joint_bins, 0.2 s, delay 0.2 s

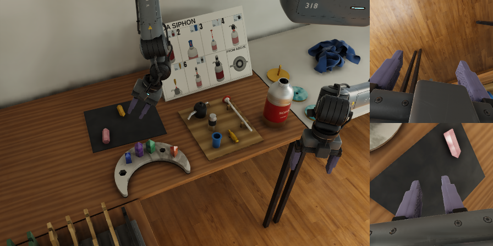R joints 20 101 -81 115 -21 -40 -85, 211 -619 871, 18 -45 -88, -4 -89 45, 35. L joints 23 -4 -51 93 37 -109 15, 448 -44 940, 12 -3 -99, -1 -100 3, 94. Torso joints 502. Base. Camera 1109 -351 1781, -69 -7 -72, -10 99 0

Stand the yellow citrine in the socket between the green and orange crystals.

127 118 140 99 90 155 94 96 128 128 128 128 128 128 128 255 128 128 128 128
